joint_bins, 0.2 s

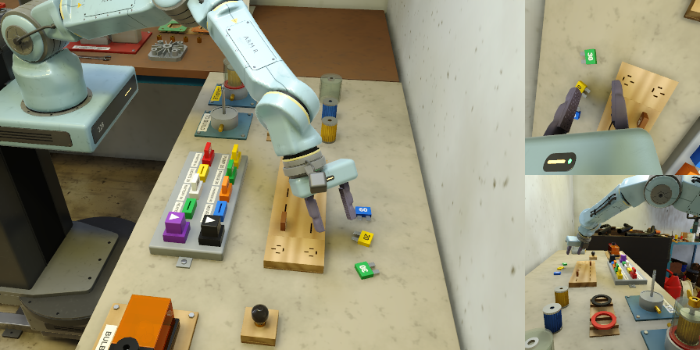R joints 9 68 -45 60 -123 -40 19, 724 -390 78, 36 -41 -84, -85 -52 -11, 48. Torso joints 506. Camera 709 -975 620, -11 79 -61, 99 14 0

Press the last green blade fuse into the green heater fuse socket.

119 146 112 115 122 146 135 169 128
